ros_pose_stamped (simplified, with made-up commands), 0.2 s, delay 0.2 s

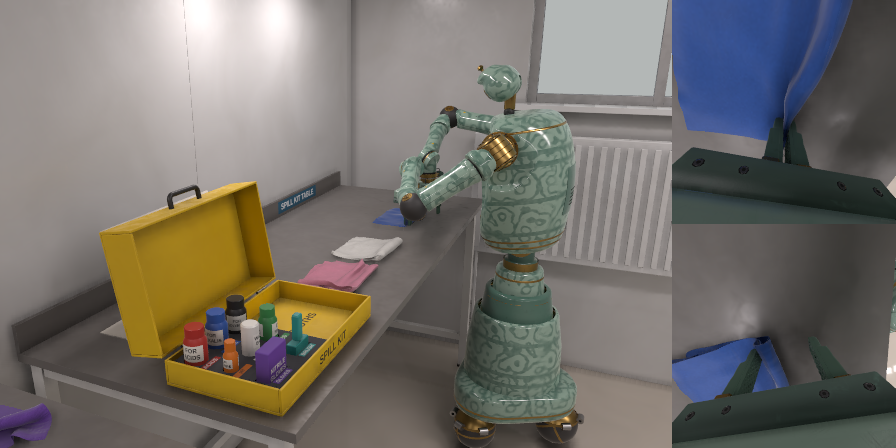R 379 -62 25, -6 1 -100, -100 4 6, 66. L 414 98 16, 4 0 -100, -100 3 -4, 5. Base. Camera -260 2138 667, 41 -86 -30, -90 -43 -1
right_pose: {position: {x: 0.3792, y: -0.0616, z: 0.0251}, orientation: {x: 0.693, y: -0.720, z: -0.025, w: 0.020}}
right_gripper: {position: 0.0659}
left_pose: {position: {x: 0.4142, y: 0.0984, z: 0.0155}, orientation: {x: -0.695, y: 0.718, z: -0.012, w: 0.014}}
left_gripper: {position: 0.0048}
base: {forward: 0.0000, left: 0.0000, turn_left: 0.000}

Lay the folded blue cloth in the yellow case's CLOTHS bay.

right_pose: {position: {x: 0.3736, y: -0.0615, z: 0.0214}, orientation: {x: 0.693, y: -0.720, z: 0.020, w: -0.028}}
left_pose: {position: {x: 0.4142, y: 0.0985, z: 0.0150}, orientation: {x: -0.695, y: 0.718, z: -0.012, w: 0.014}}
left_gripper: {position: 0.0016}
base: {forward: 0.0000, left: -0.0002, turn_left: 0.000}
